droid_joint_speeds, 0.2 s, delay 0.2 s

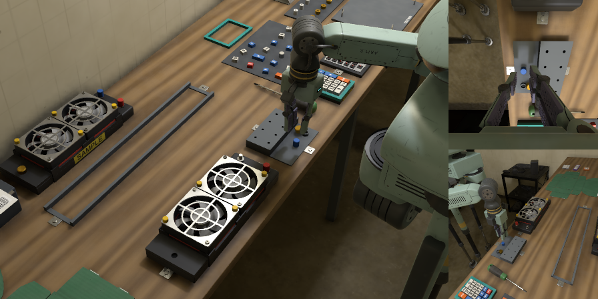R joints 96 100 -72 128 -70 98 -59, 532 -179 81, 0 0 -100, 100 6 0, 24. Torso joints 574. Base. Camera 20 813 1025, 43 -59 -68, -80 -60 1

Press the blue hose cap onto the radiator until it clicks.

[0.01, -0.04, -0.09, 0.03, -0.09, -0.04, 0.00, 0.80, 0.000, 0.000, 0.000, 0.00]
